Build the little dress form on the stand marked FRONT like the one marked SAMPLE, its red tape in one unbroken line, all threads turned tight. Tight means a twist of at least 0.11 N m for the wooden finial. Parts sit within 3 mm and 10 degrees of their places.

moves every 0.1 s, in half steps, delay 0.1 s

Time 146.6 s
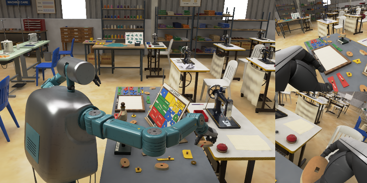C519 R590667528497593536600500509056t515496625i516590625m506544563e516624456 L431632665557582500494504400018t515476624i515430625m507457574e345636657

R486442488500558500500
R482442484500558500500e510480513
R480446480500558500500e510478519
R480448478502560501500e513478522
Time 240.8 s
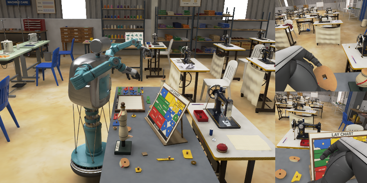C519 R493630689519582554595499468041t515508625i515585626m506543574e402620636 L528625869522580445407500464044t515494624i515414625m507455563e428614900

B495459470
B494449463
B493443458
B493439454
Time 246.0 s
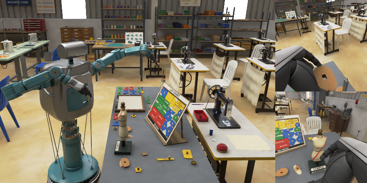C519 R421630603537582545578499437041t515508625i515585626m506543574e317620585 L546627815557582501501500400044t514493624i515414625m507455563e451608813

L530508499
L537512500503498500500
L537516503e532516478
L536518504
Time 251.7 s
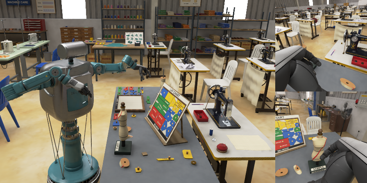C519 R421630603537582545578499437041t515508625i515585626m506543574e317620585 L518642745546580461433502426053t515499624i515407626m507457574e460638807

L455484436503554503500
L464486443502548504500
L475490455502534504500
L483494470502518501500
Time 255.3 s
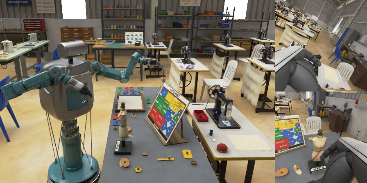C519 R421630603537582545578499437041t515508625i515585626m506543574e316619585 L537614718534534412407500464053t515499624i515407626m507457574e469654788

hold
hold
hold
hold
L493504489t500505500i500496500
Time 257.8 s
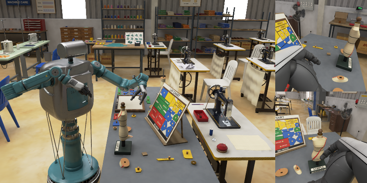C519 R421630603537582545578499437041t515508625i515585626m506543574e316619585 L497666661443570458441500581062t515505624i515401625m507457574e473664755

L475574450506546484500
L476578448504544485500
L476580448504542485500
L478580455503534487500
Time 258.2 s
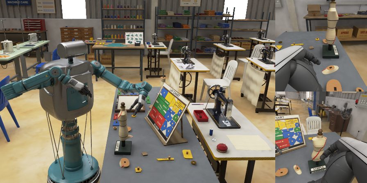C519 R421630603537582545578499437041t515508625i515585626m506543574e316619585 L492682651439577482472501596062t515505624i515401625m507457574e473662738

L484574463501526490500
L491558477500514494500
L496538489500506497500
L500520497
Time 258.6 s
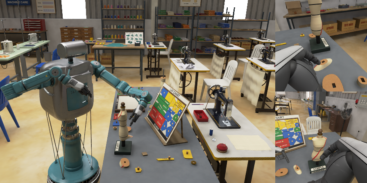C519 R421630603537582545578499437041t515508625i515585626m506543574e316619585 L488697644442581494492501600062t515505624i515401625m507457574e469659724

hold
hold
hold
L492504501
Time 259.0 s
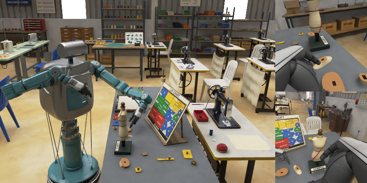C519 R421630603537582545578499437041t515508625i515585626m506543574e316619585 L488700644443582495492501600062t515505624i515401625m507457574e469660723

L483510499
L477520499
L474528499
L480534499
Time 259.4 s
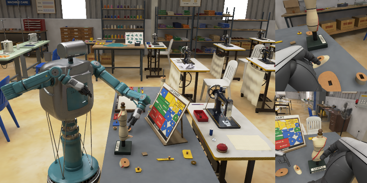C519 R421630603537581545578499437041t515508625i515585626m506543574e316619585 L484703643443582495492501600062t515505624i515401625m507457574e468663725

L488536498
L496532499
L500522500
hold
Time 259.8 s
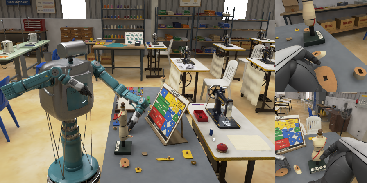C519 R421630603537582545578499437041t515508625i515585626m506543574e316619585 L482710643442582495492501600062t515505624i515401625m507457574e466666725

L500504500
hold
Lt500495500i500505500
hold
Lt500496500
Lt500496500i500503500
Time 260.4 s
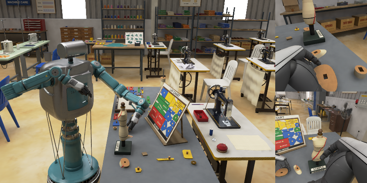C519 R421630603537582545578499437041t515508625i515585626m506543574e316619585 L482710643443582495492501600055t515501624i515406626m507457574e465666724

Lt500496500i500504500
Lt500496500i500504500
Lt500496500i500504500
Lt500496500i500504500
Lt500499500i500501500
Lt500495500i500504500m500500499
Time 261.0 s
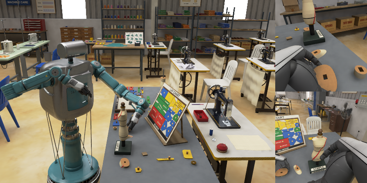C519 R421630603537582545578499437041t515508625i515585626m506543574e316619585 L482710643443582495492501600047t515496624i515411625m507457574e465666724

Lt501490500i501509500m500500497
Lt501488500i501512500
Lm500500497
Lt500486500i500513500m500500497
Lm500500497
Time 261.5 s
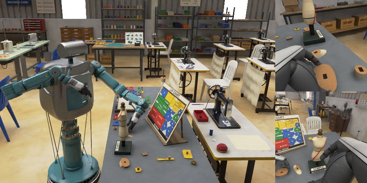C519 R421630603537582545578499437041t515508625i515585626m506543574e316619585 L482710643443582495492501600046t516495624i515411625m507457570e465666724

Li501513500m500500497
hold
L500494500m500500497
L500484500
L499464502m500500497
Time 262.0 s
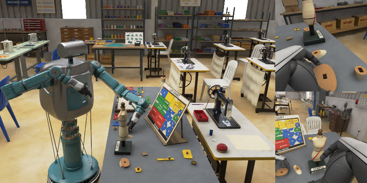C519 R421630603537582545578499437041t515508625i515585626m506543574e316619585 L482710643443582495492501600046t515495624i515411625m507457566e465666724

L499442504
L498422509500494500500
L496406515500486500500m500499499
L498400524500478500500
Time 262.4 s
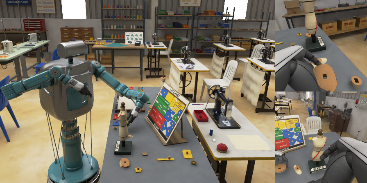C519 R421630603537581545578499438041t515508625i515585626m506543574e316619585 L482696644443582493489501599046t515495624i515411625m507457564e468665728

L501402533502470501500
L503408539500462503500
L509414545499458502500e517494570
L513420550499456502500
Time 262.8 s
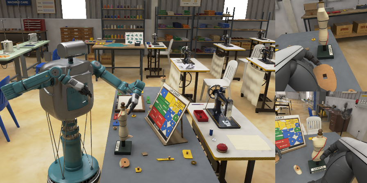C519 R421630603537581545578499438041t515508625i515585626m506543574e316619585 L482676651447582480466501594047t515495624i515411625m507456563e471666741

L517424557500454503500
L522432561500452503500
L527438565499452502500
L533444570499452502500
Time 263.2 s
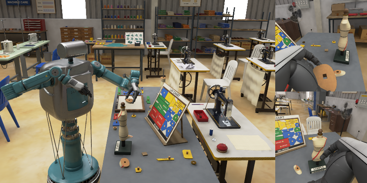C519 R421630603537581545578499438041t515508625i515585626m506543574e316619585 L487660663457582462436501576047t515495624i515411625m507456563e474663755

L536448575500452503500
L537452576502452501500t502487500i500513500m500499500
L540456576500452500500
L543460579500452500500
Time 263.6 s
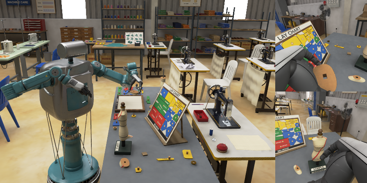C519 R421630603537581545578499438041t515508625i515585626m506543574e316619585 L495649678472581449413501549047t515495624i515411625m507455563e475658768

L544464582502452501500
L545466583502452501500
L545468583500452500500
L547470584500454500500
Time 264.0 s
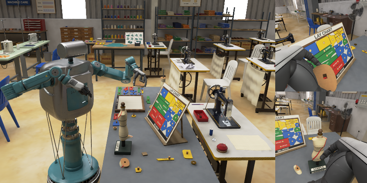C519 R421630603537581545578499437041t515508625i515585626m506543574e316619585 L506641695492581442401501515047t516495624i515411625m507455563e474653779

L545472586500454500500
L545476586503454500500
L545478586503454500500
L547478587502454501500
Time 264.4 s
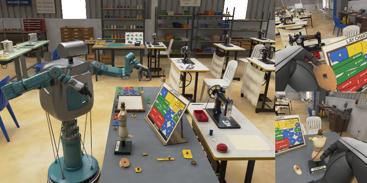C519 R421630603537581545578499437041t515508625i515585626m506543574e316619585 L516636713511581443402501481047t516495624i515411625m507455563e472647788

L546480589500452500500e485456542
L543482589501452498500e482452545
L543482589503454500500t499486500e482450543
L543484589502454501500e483454535
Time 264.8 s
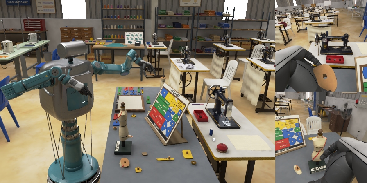C519 R421630603537581545578499437041t515508625i515585626m506543574e316619585 L527631732530581450414501449047t516495624i515411625m507455563e469639796

L541486590500454500500
L537486592501454498500
L536488594501454498500
L534492592500454500500
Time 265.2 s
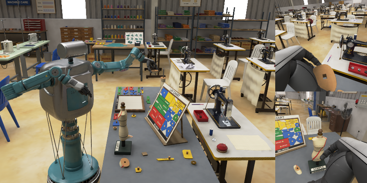C519 R421630603537581545578499437041t515508625i515585626m506543574e316619585 L536628752545581463436501424047t514495624i515411625m507455563e466631802

L532494592502454501500
L528494594502454501500
L526496596500454500500
L523500596501454498500
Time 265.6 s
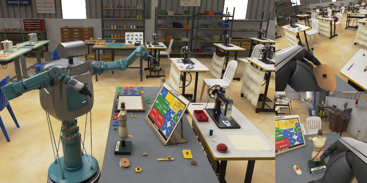C519 R421630603537581545578499437041t515508625i515585626m506543574e316619585 L543627773554582480464500407047t514495624i515411625m507455563e466629802

L521502596503454500500
L519504598502454501500
L516506598502456501500
L513508593502462501500t502487500
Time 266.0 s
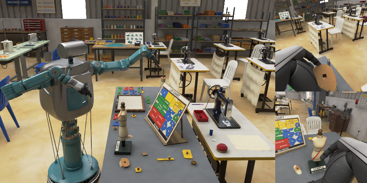C519 R421630603537581545578499437041t515508625i515585626m506543574e316619585 L548627795557582499497500400047t514495624i515411625m507455563e467630801

L508510583501468498500
L505510562501478498500
L503510539
L502508520500496500500
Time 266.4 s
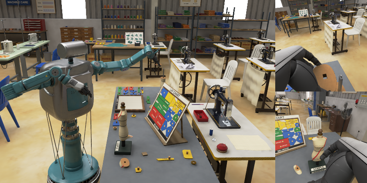C519 R421630603537581545578499437041t515508625i515585626m506543574e316619585 L549629811556582510517500402047t515495624i515411625m507455563e468629800

hold
hold
hold
L509502502502500501500
L519506503
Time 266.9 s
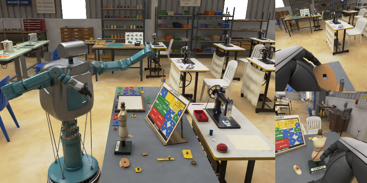C519 R421630603537582545578499437041t515508625i515585626m506543574e316619585 L549630813556582511519500402047t515495624i515411625m507455563e467629801

L531510503
L539512507
L542514507502500501500
L539514507t499486500i501513500
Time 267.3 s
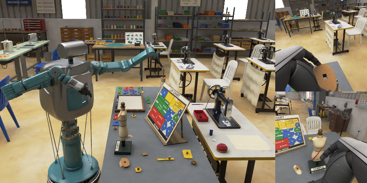C519 R421630603537582545578499437041t515508625i515585626m506543574e316619585 L555632814556582511518501402047t515495624i515411625m507455563e471631795

L529512503502498501500
L517510501
L508508499500500500500
L503510500
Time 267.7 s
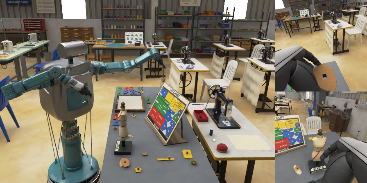C519 R421630603537582545578499437041t515508625i515585626m506543574e316619585 L561634815554583512519502402047t514495624i515411625m507455563e476630788

L500512500
L499514502t502487500
L500516500
L500520500
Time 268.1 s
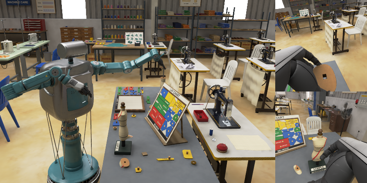C519 R421630603537582545578499437041t515508625i515585626m506543574e316619585 L562637815554583512519502402047t514495624i515411625m507455563e475631789

L500528500
L499540502e489512517
L500558500e485514521
L500568500
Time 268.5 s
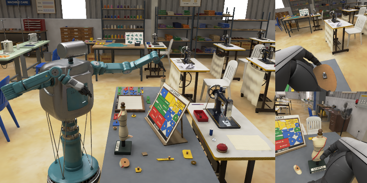C519 R421630603537581545578499437041t515508625i515585626m506543574e316619585 L561643815554583512519502402047t515495624i515411625m507455563e473634791

L500566500
L500556500
L500540500
L500526500t501490500i501510500
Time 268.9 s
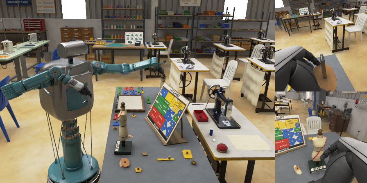C519 R421630603537581545578499437041t515508625i515585626m506543574e316619585 L562656815555583512519502402047t515495624i515411625m507455563e471637795

L500512500t500497500i500503500
Lt500501500i500499500
Li500498500
Lt500502500i500498500
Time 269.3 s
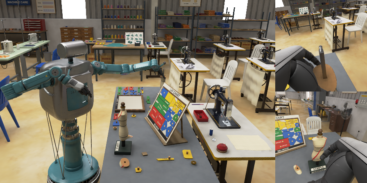C519 R421630603537582545578499437041t515508625i515585626m506543574e316619585 L562660815555583512519502402050t515497624i515409625m507455563e470638795

Lt500502500i500498500
Lt500505500i500495500m500501502
L500500500m500501505
Lm500502507
Lm500501507
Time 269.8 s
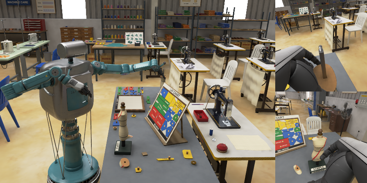C519 R421630603537582545578499437041t515508625i515585626m506543574e316619585 L562660815554583512519502402056t515502624i515404625m507456566e470638795

Lm500500506
hold
hold
L496488499
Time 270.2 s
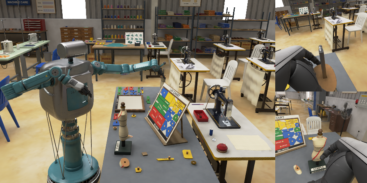C519 R421630603537582545578499437041t515508625i515585626m506543574e316619585 L562660815554583512519502402057t515502624i515404625m507456573e470638795

L490472497
L488444492500502500500
L492420488500506500500
L496404483500516503500
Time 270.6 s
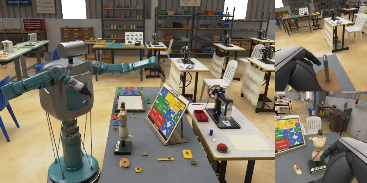C519 R421630603537582545578499437041t515508625i515585626m506543574e316619585 L560651814555583511518502402057t515502624i515404625m507456574e470637796

L501400480499530504500t500502500i500498500
L503402479500542506500t500505500i500495500
L504410477500548506500t500504500i500496500
L504424474500552506500
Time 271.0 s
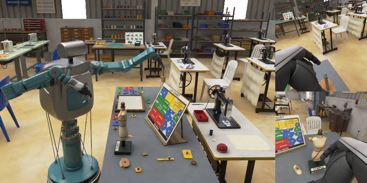C519 R421630603537582545578499437041t515508625i515585626m506543574e316619585 L560631809553585498494502400063t515506624i515400625m507456574e471630795

L502436473500556506500
L501448472502560504500
L499458470502560504500
L496472468502560504500
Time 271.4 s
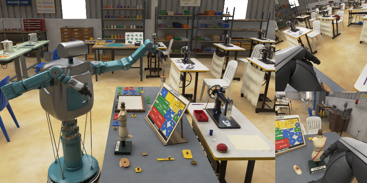C519 R421630603537582545578499437041t515508625i515585626m506543574e316619585 L560618802544587479454501411064t515507624i515399625m507456574e472626794

L493482465503562503500
L491494464503562503500e494492510
L490502463503562503500e495492509
L486510461503562503500
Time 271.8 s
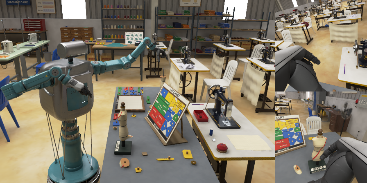C519 R421630603537582545578499437041t515508625i515585626m506543574e316619585 L557615794528589464420501440064t515507624i515399625m507456574e471623795

L484516457502562501500
L482524456502560501500
L482530456500560500500
L479534456500560500500
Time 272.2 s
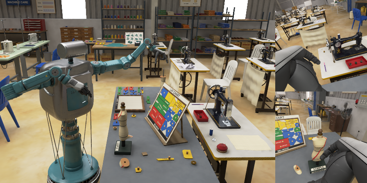C519 R421630603537581545578499437041t515508625i515585626m506543574e316619585 L553619785509590457402501481064t515507624i515399625m507456574e471624796

L476540454500560500500
L475544452500560500500
L475548452500560500500
L473550451499558502500
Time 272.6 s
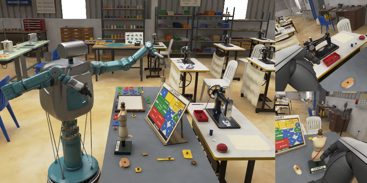C519 R421630603537582545578499437041t515508625i515585626m506543574e316619585 L547628775491590457403502525064t515507624i515399625m507456574e471626795

L469554450499558502500
L467558449499558502500
L466560450499558502500
L465562449497556503500
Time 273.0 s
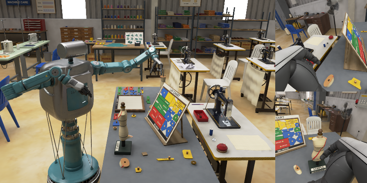C519 R421630603537582545578499437041t515508625i515585626m506543574e316619585 L540639764473589464422502563064t515507624i515399625m507456574e474630791

L463564448499556504500
L462566446499554504500e511518475
L459566447499554504500e507518480
L456568450498552506500e507520477
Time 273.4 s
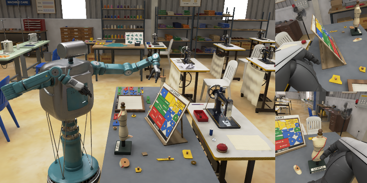C519 R421630603537582545578499437041t515508625i515585626m506543574e316619585 L532653754459588478454501589064t515507624i515399625m507456574e477635785

L455570448498550506500e508522478
L453572447499550507500e505522475
L450574447499548507500e506526474
L450576447499546507500e505528470
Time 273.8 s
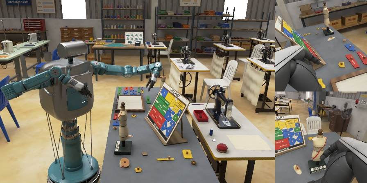C519 R421630603537582545578499437041t515508625i515585626m506543574e316619585 L521668743449586495490500599064t515507624i515399625m507456574e478639780

L449578449499546507500e502530467
L446578449500544506500e502530470
L448582450502540507500e500534466
L451580456500532506500e497536466
